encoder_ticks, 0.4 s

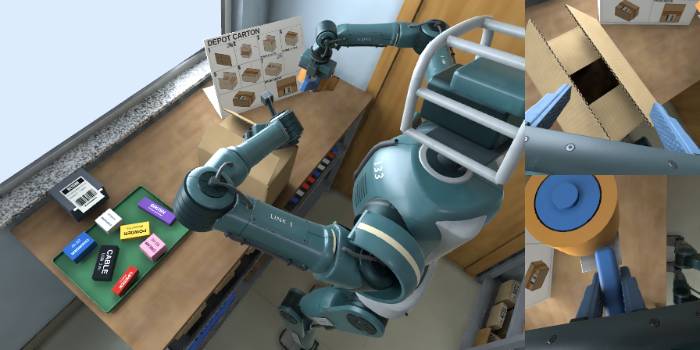R joints 101 62 -107 96 -88 81 119, 479 -350 222, 4 -2 -100, -100 -8 -4, 22. L joints 112 27 -109 122 -111 52 65, 430 -16 291, 44 -39 -81, -65 -76 0, 105. Torso joints 448. Base. Camera 103 549 1038, 28 -49 -82, -80 -60 9
3196,2750,834,3141,1050,2973,3405,22,3325,2352,807,3431,789,2642,2785,105,448,0,0,2048

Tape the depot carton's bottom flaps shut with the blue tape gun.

3219,2636,926,2977,1237,2984,3330,0,3326,2353,807,3432,789,2642,2786,105,448,0,0,2048
